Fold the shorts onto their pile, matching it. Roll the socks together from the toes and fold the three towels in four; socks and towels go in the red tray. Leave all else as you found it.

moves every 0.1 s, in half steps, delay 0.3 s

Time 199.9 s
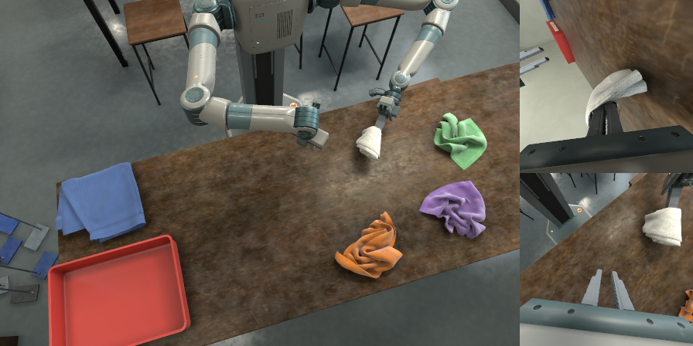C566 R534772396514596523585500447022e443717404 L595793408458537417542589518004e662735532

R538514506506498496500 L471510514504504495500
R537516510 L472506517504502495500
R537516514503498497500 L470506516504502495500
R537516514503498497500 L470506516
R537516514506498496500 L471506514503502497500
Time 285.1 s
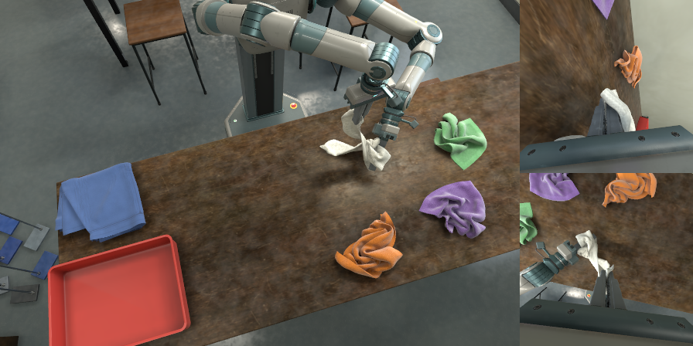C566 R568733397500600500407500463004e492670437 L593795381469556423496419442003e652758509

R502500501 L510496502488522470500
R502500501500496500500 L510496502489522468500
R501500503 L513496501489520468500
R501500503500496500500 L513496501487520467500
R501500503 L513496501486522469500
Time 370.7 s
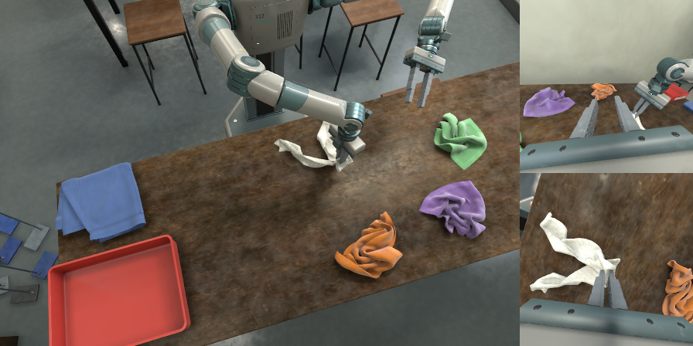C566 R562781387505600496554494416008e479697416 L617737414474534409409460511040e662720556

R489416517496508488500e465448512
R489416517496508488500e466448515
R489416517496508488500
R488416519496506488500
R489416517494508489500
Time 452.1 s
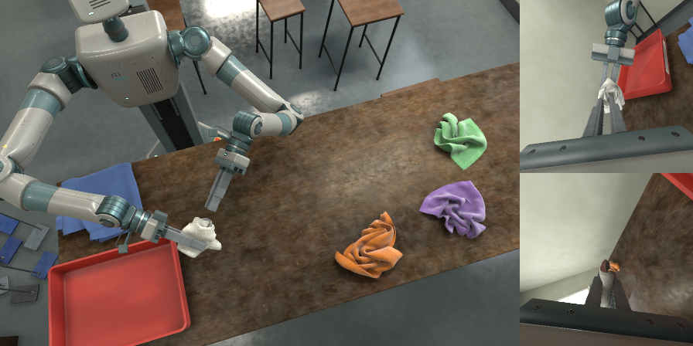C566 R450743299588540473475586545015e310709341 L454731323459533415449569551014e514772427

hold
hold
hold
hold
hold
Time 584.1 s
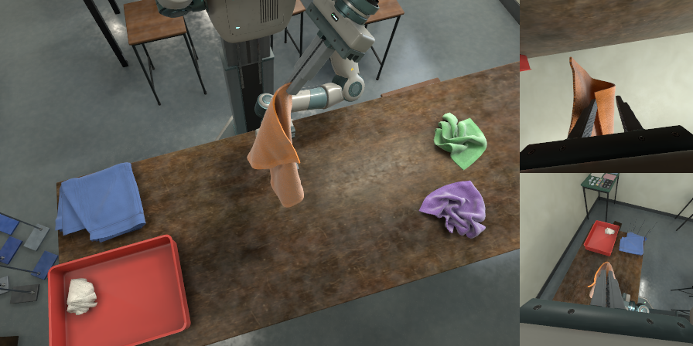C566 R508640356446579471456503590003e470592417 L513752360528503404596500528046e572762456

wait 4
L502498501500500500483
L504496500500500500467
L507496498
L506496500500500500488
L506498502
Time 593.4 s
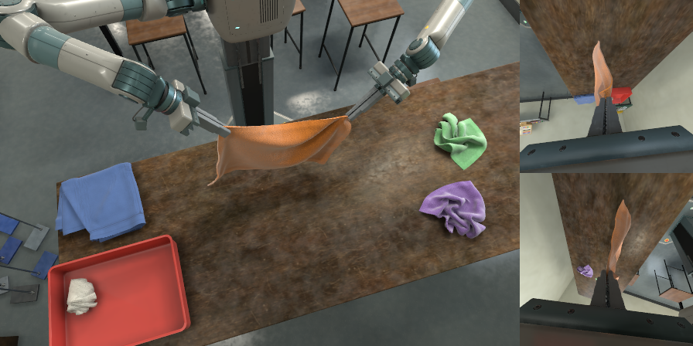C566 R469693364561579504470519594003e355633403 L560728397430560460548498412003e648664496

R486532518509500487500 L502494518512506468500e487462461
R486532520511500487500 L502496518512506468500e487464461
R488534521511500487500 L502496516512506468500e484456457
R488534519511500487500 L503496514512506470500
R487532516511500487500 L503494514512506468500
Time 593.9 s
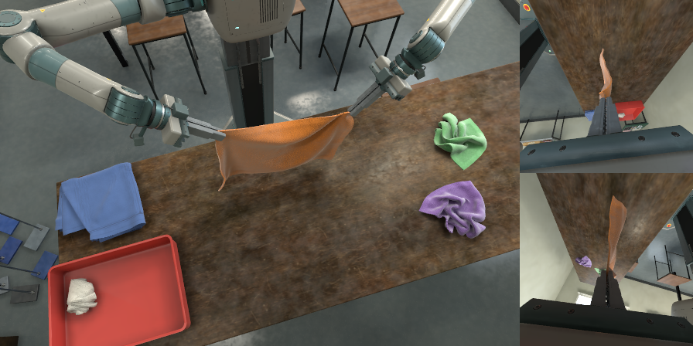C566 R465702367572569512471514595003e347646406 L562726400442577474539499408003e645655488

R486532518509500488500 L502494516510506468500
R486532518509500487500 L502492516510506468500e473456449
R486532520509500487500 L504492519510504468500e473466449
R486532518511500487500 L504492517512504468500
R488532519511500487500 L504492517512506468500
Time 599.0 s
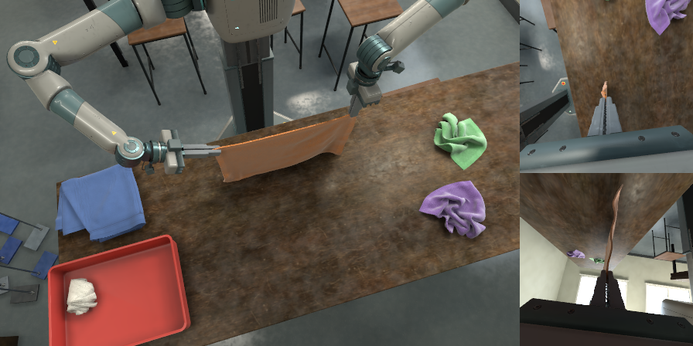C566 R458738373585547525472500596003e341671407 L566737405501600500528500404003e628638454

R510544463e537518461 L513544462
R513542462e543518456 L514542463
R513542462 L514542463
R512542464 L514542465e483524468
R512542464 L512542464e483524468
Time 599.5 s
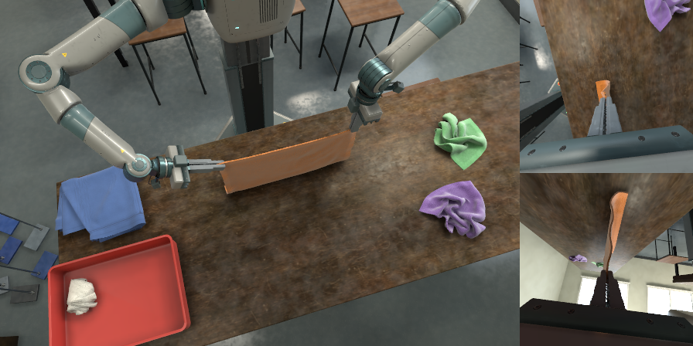C566 R460749365585547524472500596003e348676399 L568748397500600500528500404003e627646448

R512542464 L512542464
R513540460 L513542462
R514540458 L514540458
R514540458 L514538458
R514538458 L514538458
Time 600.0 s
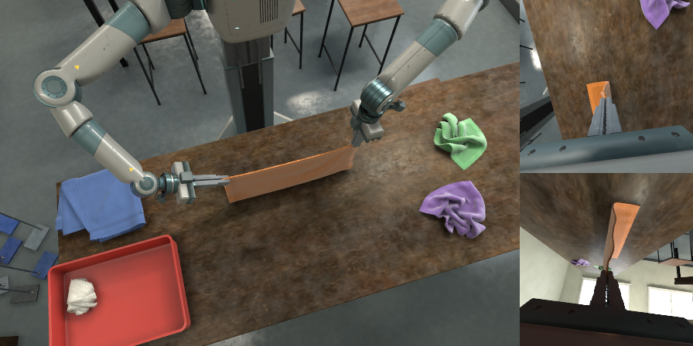C566 R463760356585547524472500596003e356681392 L571758388500600500528500404003e624651442

R514538458 L514538458
R512538458 L514538458
R512538458 L512538458
R512538458 L514540458
R514538458 L515540456
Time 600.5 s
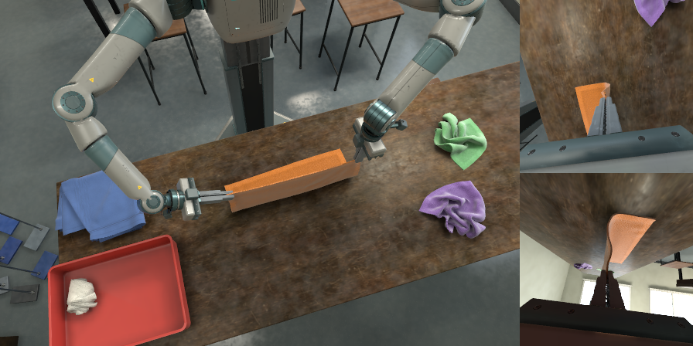C566 R466769346585547524472500596003e366688385 L574768378500600500528500404003e621659436

R513536460 L513538460
R510524474 L510524474
hold
hold
hold
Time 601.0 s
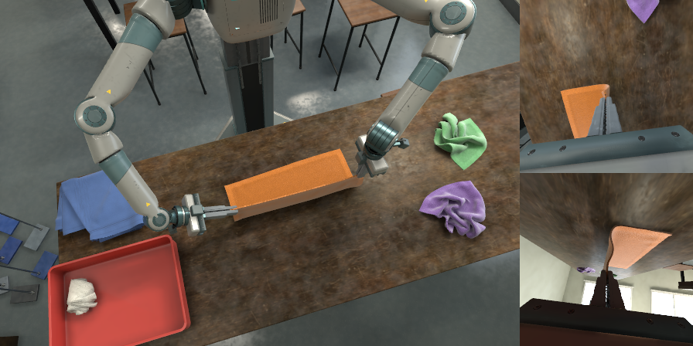C566 R469778336585547524472500596003e377696380 L577777368500600500528500404003e617667431

hold
hold
hold
R502500501 L502500501
R502500501
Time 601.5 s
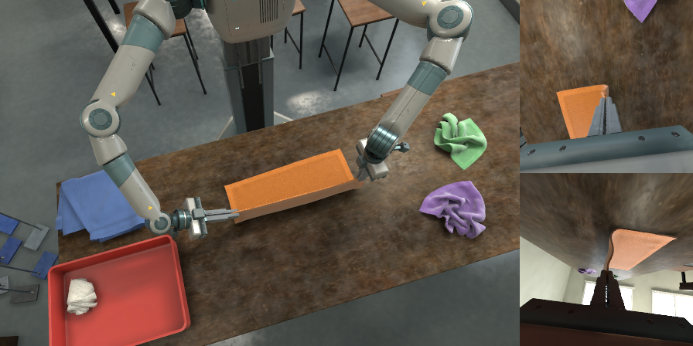C566 R469780334585547524473501596003e379698380 L577778366500600499528499404003e616668430

hold
hold
hold
R498498512494498498500 L497498520496498499500e503494503
R495500519488496498500 L491496539494498500500e517490517
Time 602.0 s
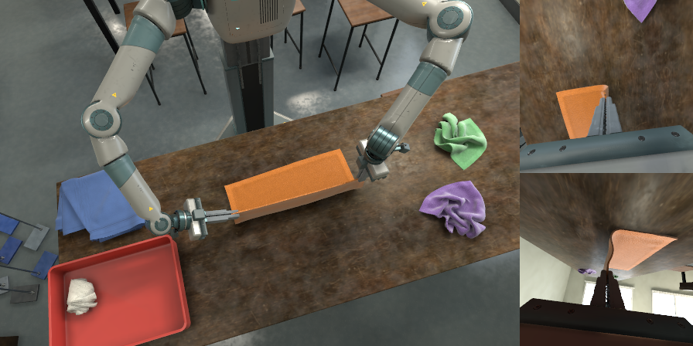C566 R469780334585547524473501596003e379698380 L578779366500600500528500404003e616668430

R492500527482494497500 L488494553490498503500e532494534
R491498529480496497500 L485492556489498502500e538508540
R493498529480496497500 L487494555489496502500e536514540
R494500528480496497500 L487494555489496502500
R492504531477494500500 L489502551489498502500
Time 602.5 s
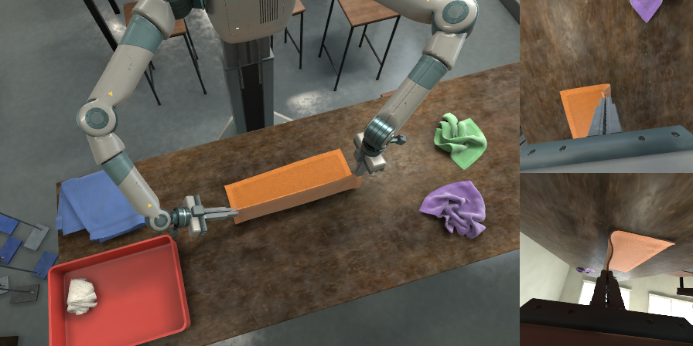C566 R468781336585547523471507595003e376698381 L576778371500600496529496404003e619666433

R491510535472494500500 L488510547484500502500
R489512539468494500500 L488514547482502502500
R488512542468494500500 L488514547482502502500
R488512542468494500500 L488514549482502502500
R490512541468494500500 L487516544481502504500
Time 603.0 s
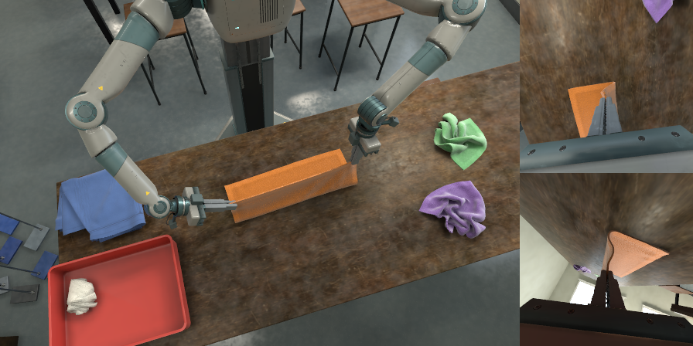C566 R466782343585550517467526591003e368697386 L573779383499599485531486406003e627668443

R490516537470494501500 L488520542481502504500e520536536
R491522535471494504500 L489526539481502504500
R492524531471494504500 L490528537482502502500e522554543
R492526531471494504500 L491530535480502503500e522570554
R491524533471494504500 L491528535480502501500e520568553
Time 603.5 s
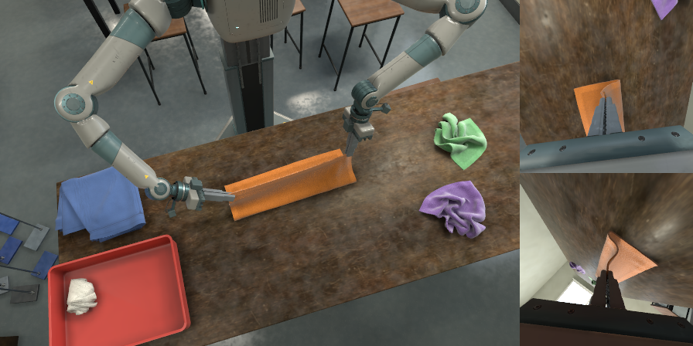C566 R464786352584554508463547580003e359697393 L570783393496596471530473408003e634674452

R491524533473494504500 L493528536480502501500
R492526527476496506500 L492530531482504502500
R494530521479496505500 L493534525484504502500e506556541
R495530518481496505500 L495536519487502501500e505560543
R495530518483496506500 L495534518489502502500e501558541
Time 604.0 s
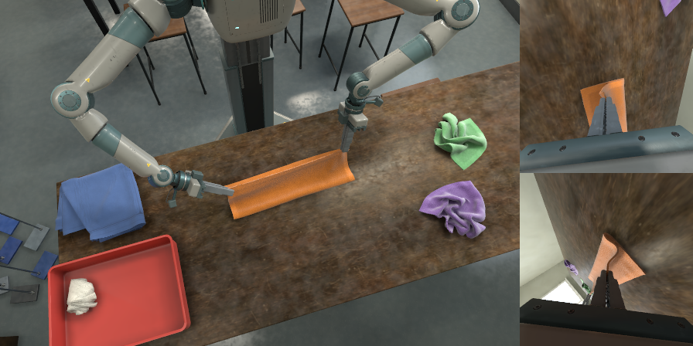C566 R462792359582557499457562566003e353699398 L568790400495590458529461413003e638688463

R496524516485496505500 L496528516489502500500e501556543
R497518514490496505500 L497520514491502501500e500556549
R496514509490498505500 L494516510493502502500e496568561
R496512509492498503500 L496514509493500502500e493578574
R499510508492498503500 L501512509e490568569
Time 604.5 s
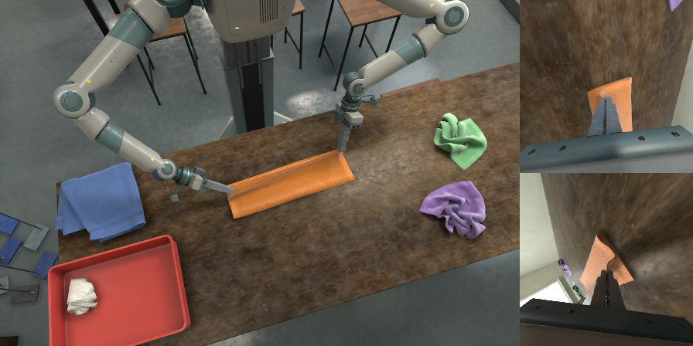C566 R461799363580560494453568556003e352703401 L567797404493586450528453416003e639700473

L503506508496500499500e493542545
Le497516518
hold
hold
hold
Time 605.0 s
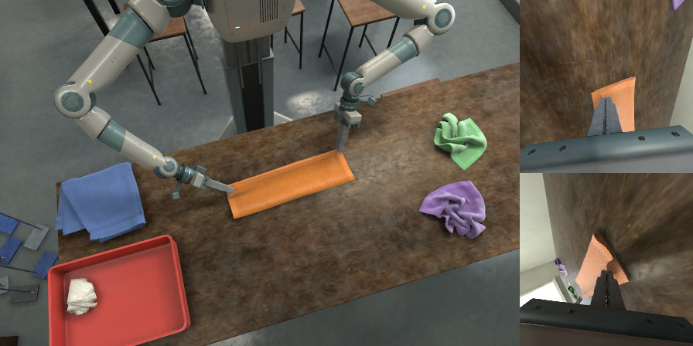C566 R461801364578561492451570552003e352704401 L566800406492584447527451417003e638714486

hold
hold
R499496504 L499498504
L499498504
R499498504
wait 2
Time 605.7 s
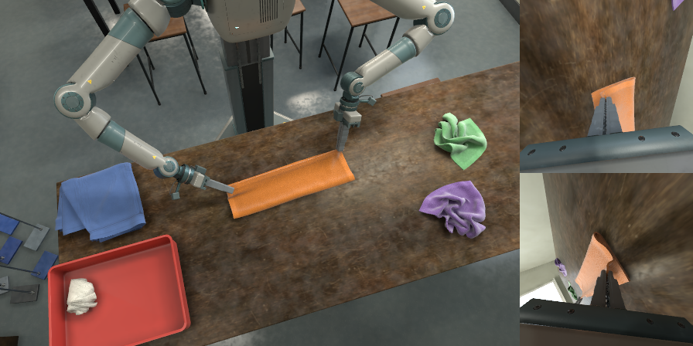C566 R461801364578561492451570552003e352703401 L566800406492584447527451417003e638715487

hold
L501498503
R499500504 L500502504499500502500
R498506506498500499500 L500510506503500503500
R496512509496500500500 L499518508504502506500
R498514512494500500500 L499522508506502507500
R498512510496500500510 L501518509504502506510
R498506506498500499504 L500510506503502503505
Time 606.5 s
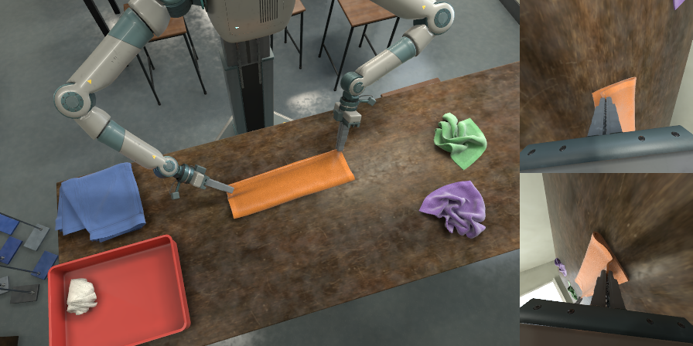C566 R461801364579561492451570552003e352704402 L566801406492585447528451417003e638715487

R499502504500500500496
L499500502
L499500502500500500506
hold
hold
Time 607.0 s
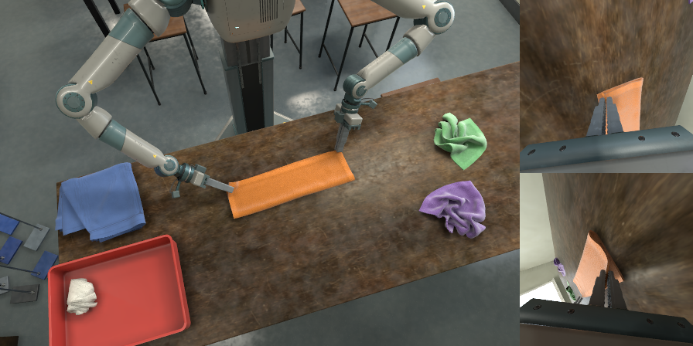C566 R460804366579561490451571550009e351706404 L566804407488586450528455415005e638715488

hold
R499498502500500500505 L501498503500500500505
hold
R499498504
L499498504
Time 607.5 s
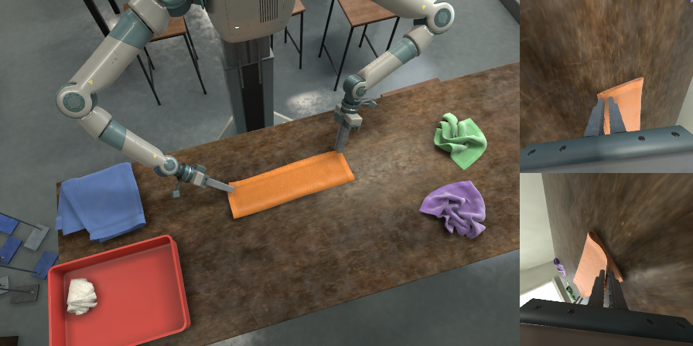C566 R460804366578561490451571550009e351706404 L566805407488586450528455415016e638715488

R494496504 L498496506
R487492506 L498492510502500501500
R479488509 L499488513502500501503
R476486512 L501486515504500501500
R476484512 L500486517504500501500
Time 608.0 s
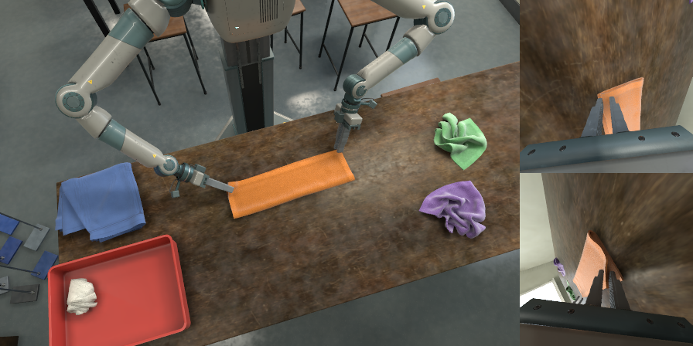C566 R459804366578561490451571550014e351706404 L566804408488586451528455415016e638715488

R477484510 L501486515504500501500
R477486510498500499503 L499486515504500501500
R477486510 L499486515504500501500
R483482511497496503504 L501480513506500500504
R494472510494490510500 L506472511506500500500
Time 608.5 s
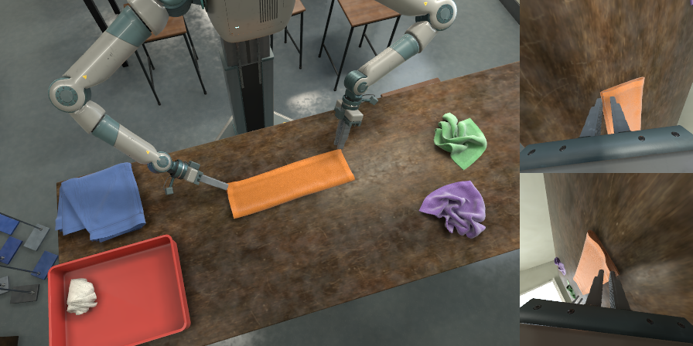C566 R454801368578561490451571550015e347703407 L566802411487587453529458414019e639713489

R503464508490486515505 L512462507509500499505
R509460505488486519500e522422448 L513460505509498499500
R510462508488486519500e530418445 L516460504509498499500
R508462507489486517500e537414443 L513462505508498501500
R504472506493490512500e525438463 L509472505506500500500
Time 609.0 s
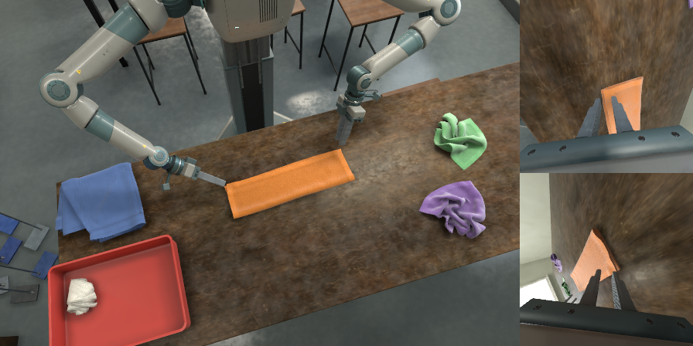C566 R452796370575565492444570544026e345696406 L567796413487589457529462412025e641709489

R499484504495494507500e513472484
Re499504502
Re492514510
Re488520515
Re490526515
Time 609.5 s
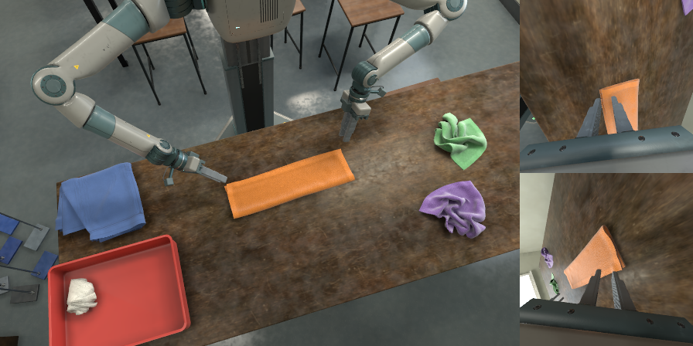C566 R453790371569572493434567535026e351681397 L569790413487591462529467410025e642703489

Re486526518
R501498503e485532522
Re485530522
Re488530521
Re490532520 L499498502
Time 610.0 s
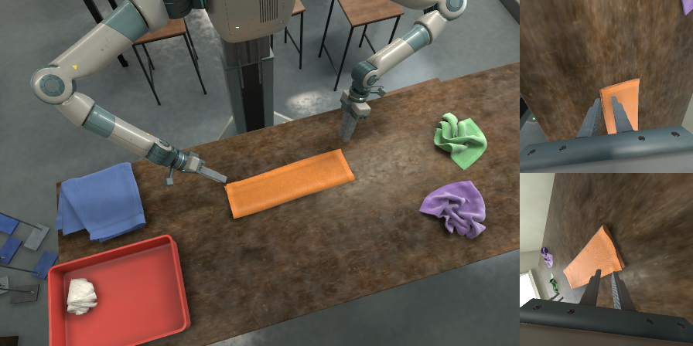C566 R453790370569572493434567534026e348684400 L569790413487592462529467410025e642703489

R502490505499496504505e492520514 L504490501502500501503
R506472507493490512500e497498503 L509472504506500500500
R510454508486484520504e506480490 L515454506511498500500
R510446506482480525500e508472484 L519444507513498501500
R523452507484480526503 L518446503511498498503
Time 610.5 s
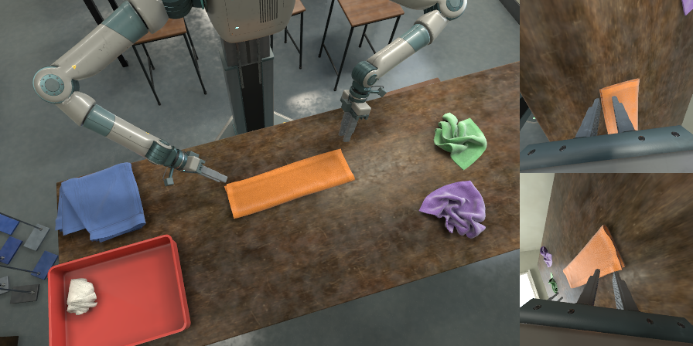C566 R453789371568573493432566533031e345691405 L569789414487592463530468410028e642703489

R547470507490480526500 L518452492508500497500
R568486507494480526503 L517460483506500496500
R580494505495478524500 L518464477
R583496506495478524504e602498413 L518466477503500497500
R583494506497480525500e612492415 L517464479504500495500e500478477
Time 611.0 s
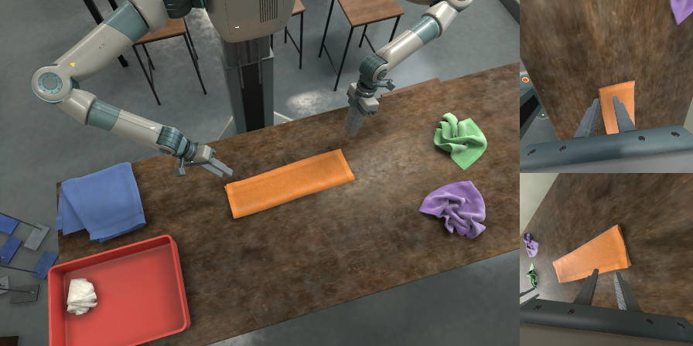C566 R459780372554584494417554515041e348686401 L573778413488595470530474408031e644696488

R581494508497480525503e620488418 L516464480502500494504e500476478
R581494508497480525500e625490426 L516462480502500494500
R579496507495480524503e631484433 L517464479502500494500
R581494506495480524500e634484440 L517464479504500495500
R580494505495478524503e640482449 L518464477
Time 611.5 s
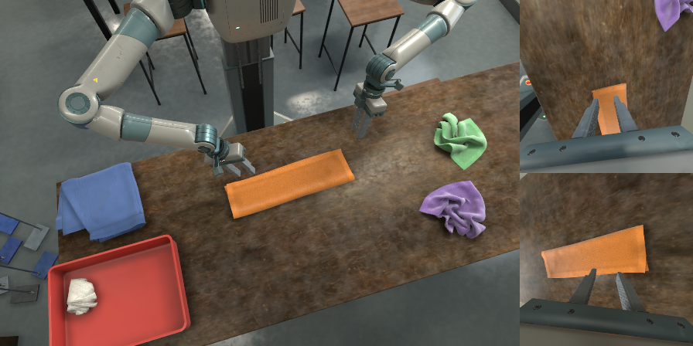C566 R478779373537593499407537499048e371686382 L577770408491596472529476407035e644691484

R580494505497478525500 L517464479503500497500
R580494505497480525503 L516464480502500494504
R580492505495480524500 L514462480502500494500
R580492505495480524503 L515462478502500494500
R577492506495480524500 L515462478504500495500
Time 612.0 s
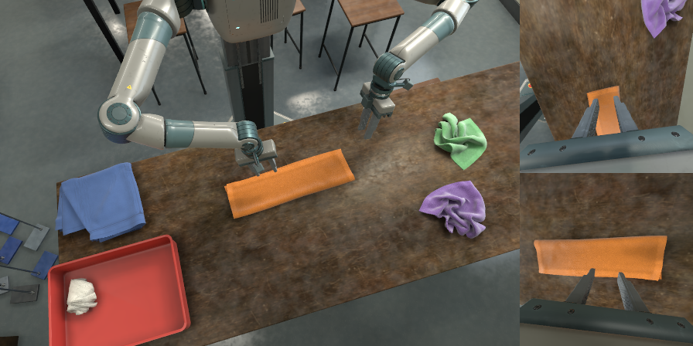C566 R496779374519598501403519483057e401682369 L582763402494597475529478407035e644687481

R564492506497482520500 L512468481
R539494504 L505480491
Re532492501
R497498501
hold
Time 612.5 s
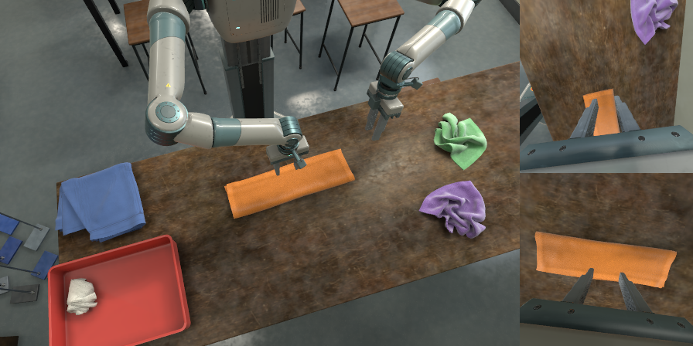C566 R512777374502600500405502469060e432679366 L585756398497597477528479406039e644683477

hold
hold
hold
R498500499 L498500499
hold
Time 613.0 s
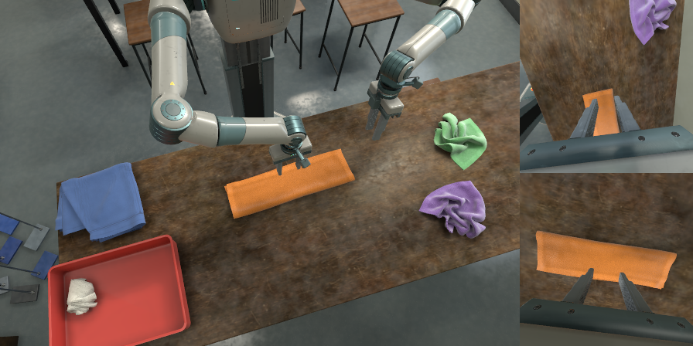C566 R514777374500600500406500467060e435678366 L585755397498597477528479406039e644683476

hold
hold
hold
hold
R499524502
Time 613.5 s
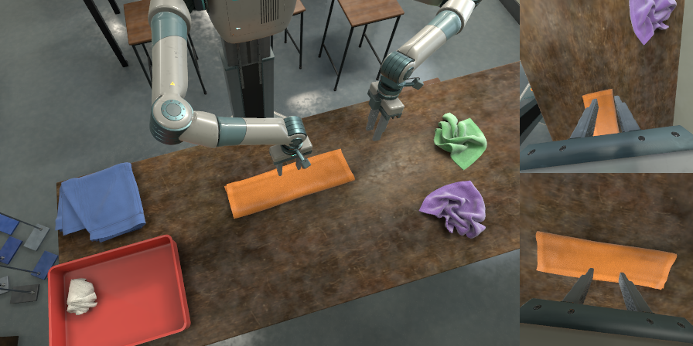C566 R514777374500600500406500467060e435678366 L586755397497597477528479406039e643683476

R501550503
R501568503
R501570503500502500500
R503570503
R503570503498502499503
R504570501
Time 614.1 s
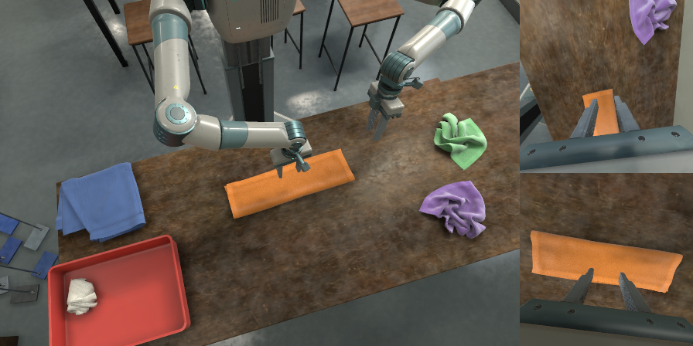C566 R515785374500600500405500467060e437683367 L586755397497597477528479406039e643683476

R503568503
R501556503
R499542502
R497534501
R498528499
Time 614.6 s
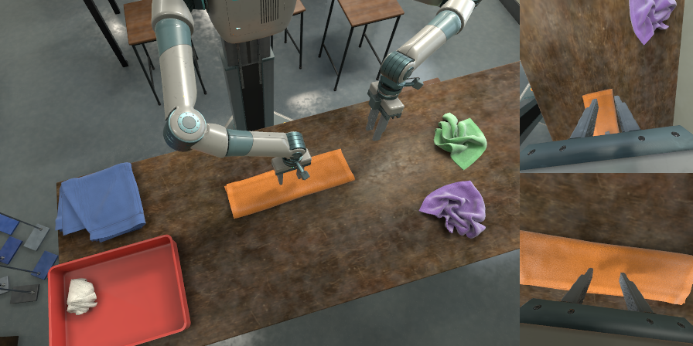C566 R516801374500600500405500468063e440695369 L586755397497597477528479406039e643683476

R497520501
R497510503500500500497
Re506502502
hold
hold
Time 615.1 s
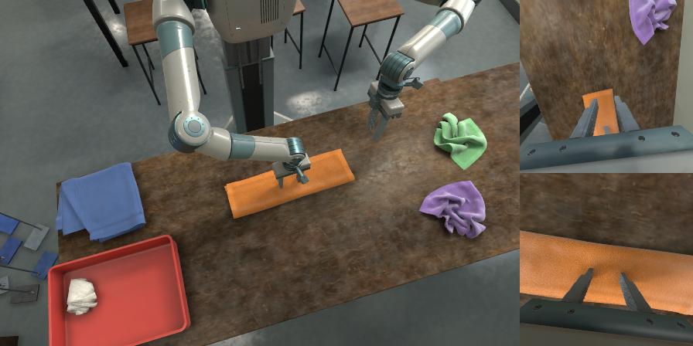C566 R516808374500600499405500468063e441700370 L586755397497597477528479406039e643683476

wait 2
R497504501
R497502501
hold
R497504501500500500503
hold
R495504502500500500497
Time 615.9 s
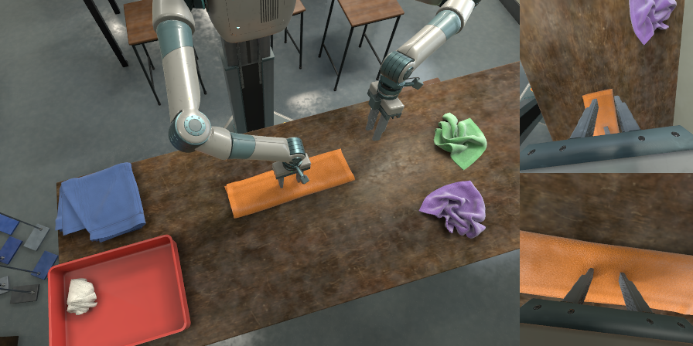C566 R516808374500600499405500468060e442699370 L586755397497597477528479406039e643683476

hold
hold
hold
hold
R497502503500502500491
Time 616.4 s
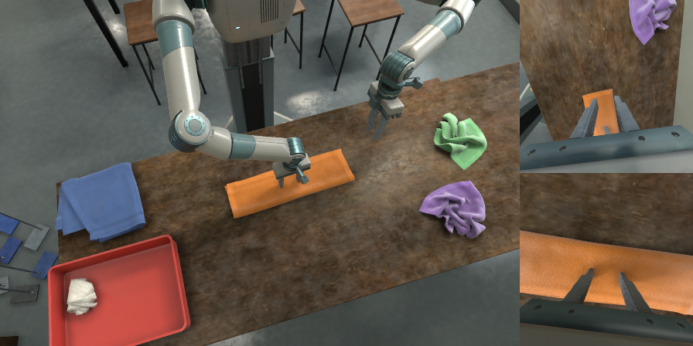C566 R516808374500600499405500468060e442699370 L586755397497597477528479406039e643683476

hold
hold
hold
R497502503500500500490
hold
hold
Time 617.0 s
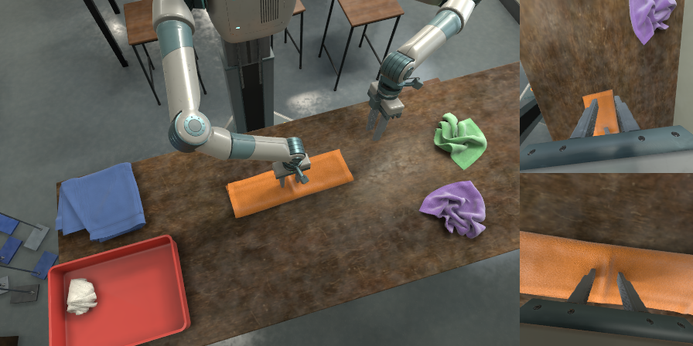C566 R516808374500600499405500469051e442699370 L586755397497597477528479406039e643683476

hold
R497502501500500500490
hold
R497502501500500500497
hold
R495500502500500500490
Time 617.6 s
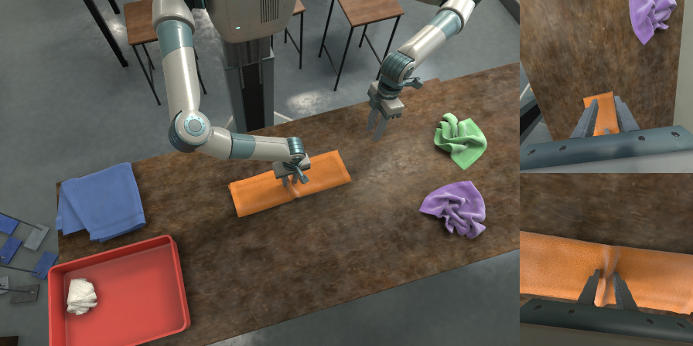C566 R516808374500600499405500469032e442699370 L586755397497597477528479406039e643683476

hold
hold
hold
R497502503500500500490
hold
R497502503
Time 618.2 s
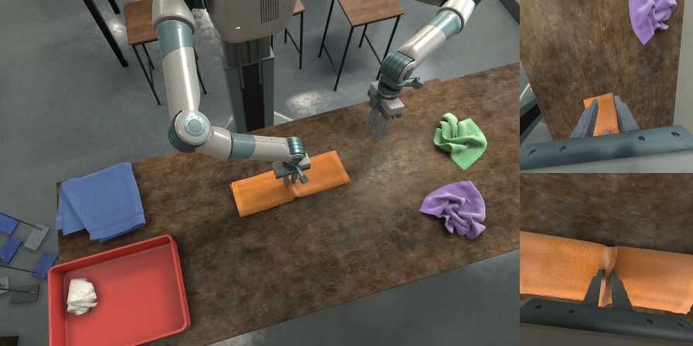C566 R516808374500600499405500469020e442699370 L586755397497597477528479406039e643683476

hold
R497500503502500501494
R497500503502500501494
R497500501500500500495
R497500503500500500495
hold
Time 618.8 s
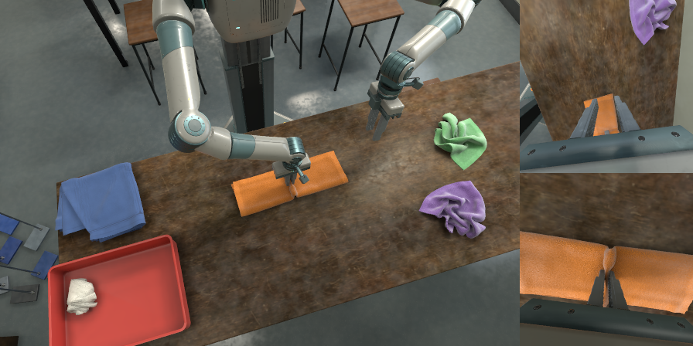C566 R516808374500600499405500469009e442699370 L586755397497597477528479406039e643683476

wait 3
R497488503
R497474503
R497464501
R497460501
R497460501
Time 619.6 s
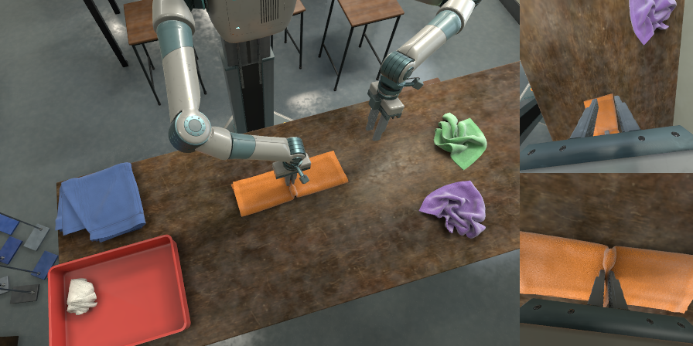C566 R516808375500600499405500469009e442699370 L586755397497597477528479406039e643683476

R497460501
R497462503
R497458501
R497446501
R498432499e492456493
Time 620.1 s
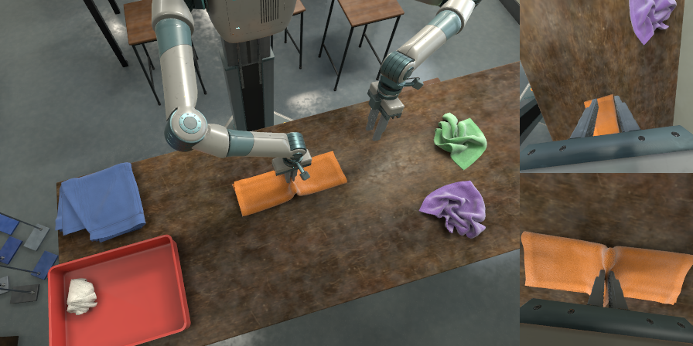C566 R516800374500600499405500469009e440694369 L586755397497597477528479406039e643683476

R498422499e492450493
R498420499e494446493
R498420499
R498420499
R498418499
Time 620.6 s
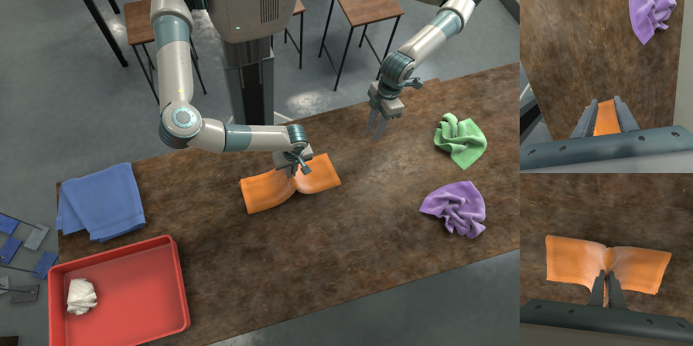C566 R516787374500600499405500469009e438685367 L586755397497597477528479406039e643683476

R498418499
R498418499
R498420499
R498420499
R499420497
